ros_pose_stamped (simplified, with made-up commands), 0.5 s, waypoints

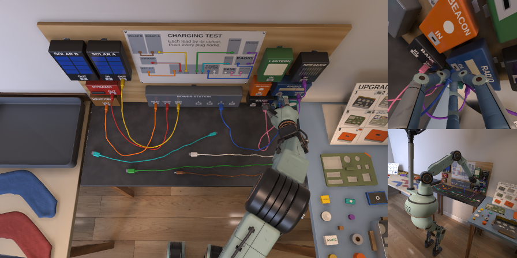R 675 -263 939, 87 -1 -50, 24 -88 42, 7, tips 0 -14 146, 5 3 143, -11 9 146. Base. Camera 178 31 1877, 35 2 -94, 9 -100 1
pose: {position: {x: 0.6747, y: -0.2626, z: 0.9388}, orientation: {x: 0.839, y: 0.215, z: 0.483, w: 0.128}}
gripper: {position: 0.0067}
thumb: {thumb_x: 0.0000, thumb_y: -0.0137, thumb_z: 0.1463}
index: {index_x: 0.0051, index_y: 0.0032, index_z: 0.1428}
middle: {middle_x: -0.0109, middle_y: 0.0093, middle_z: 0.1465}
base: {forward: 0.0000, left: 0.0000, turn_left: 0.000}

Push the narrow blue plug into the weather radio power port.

pose: {position: {x: 0.6868, y: -0.2656, z: 0.9352}, orientation: {x: 0.851, y: 0.223, z: 0.457, w: 0.129}}
gripper: {position: 0.0000}
thumb: {thumb_x: 0.0000, thumb_y: -0.0067, thumb_z: 0.1433}
index: {index_x: 0.0031, index_y: 0.0021, index_z: 0.1416}
middle: {middle_x: -0.0025, middle_y: 0.0013, middle_z: 0.1415}
